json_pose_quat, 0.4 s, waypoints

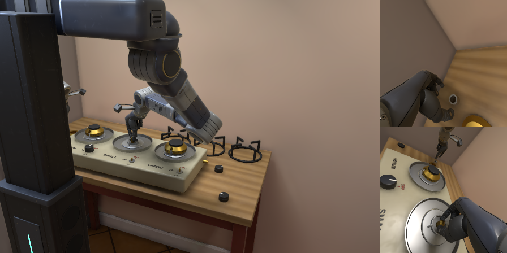R 444 92 111, 0 0 -100, 60 80 0, 3, tips 14 34 124, 16 60 125, 7 44 69, -10 40 61, -21 40 55. L 562 567 66, 0 0 -100, -64 -77 0, 39, tips 15 -9 124, 15 -84 126, 6 -44 74, -10 -40 66, -22 -40 59. Base. Camera -564 -544 637, 87 32 -37, 36 -93 3
{"right": {"position": [0.444, 0.092, 0.111], "rotation": [0.001, -0.316, -0.949, 0.002], "gripper": 0.003, "thumb": [0.014, 0.034, 0.124], "index": [0.016, 0.060, 0.125], "middle": [0.007, 0.044, 0.069], "ring": [-0.010, 0.040, 0.061], "little": [-0.021, 0.040, 0.055]}, "left": {"position": [0.562, 0.567, 0.066], "rotation": [0.001, -0.941, 0.340, -0.001], "gripper": 0.039, "thumb": [0.015, -0.009, 0.124], "index": [0.015, -0.084, 0.126], "middle": [0.006, -0.044, 0.074], "ring": [-0.010, -0.040, 0.066], "little": [-0.022, -0.040, 0.059]}, "base": [0.000, 0.000, 0.000]}

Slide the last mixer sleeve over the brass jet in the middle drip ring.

{"right": {"rotation": [0.002, -0.684, -0.730, 0.003], "gripper": 0.000, "thumb": [0.016, 0.051, 0.118], "index": [0.019, 0.042, 0.118], "middle": [0.007, 0.044, 0.065], "ring": [-0.010, 0.041, 0.057], "little": [-0.021, 0.041, 0.052]}, "left": {"position": [0.561, 0.567, 0.067], "rotation": [0.002, -0.941, 0.340, 0.000]}}
